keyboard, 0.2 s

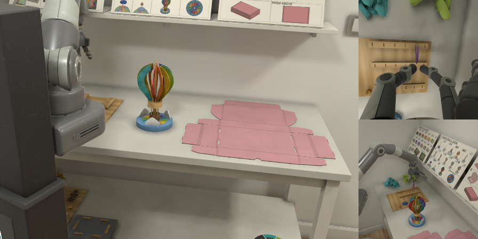R -447 502 1631, -15 98 14, 16 -12 98, 6, tips 0 -16 175, 30 124 156, 0 14 178, -30 125 157. Base. Camera 666, 2 41 91, 100 -5 0

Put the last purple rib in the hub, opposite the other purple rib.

> a1 f3 s1 middle 0 1 0
